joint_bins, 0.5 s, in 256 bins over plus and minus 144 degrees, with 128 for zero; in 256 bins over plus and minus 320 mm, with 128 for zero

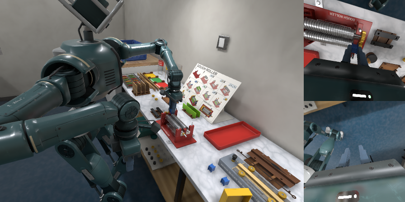R joints 92 96 -91 140 -90 90 13, 269 -346 174, 1 1 -100, 50 -86 -1, 27. L joints 97 35 -112 108 -91 72 103, 421 125 105, 1 1 -100, -51 86 0, 18. Torso joints 406. Base. Camera 363 -700 597, -7 88 -48, 99 10 4

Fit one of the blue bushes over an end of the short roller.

128 128 128 128 128 128 128 63 127 128 128 128 127 127 128 0 128 128 128 128
